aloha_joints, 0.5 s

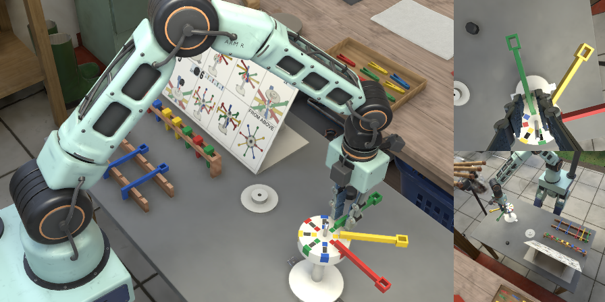R joints 6 37 -21 94 16 53 -37, 523 -189 191, -1 0 -100, 7 -100 0, 24. Torso joints 393. Base. Camera -121 -688 1152, 41 57 -71, 82 -58 0
[0.098, 0.642, -0.372, 1.634, 0.275, 0.923, -0.644, 0.17, 0.393, 0.000, 0.000, 0.000]

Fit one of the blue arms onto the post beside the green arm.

[-0.004, 0.511, -0.384, 1.778, 0.234, 0.903, -0.557, 0.17, 0.393, 0.000, 0.000, 0.000]
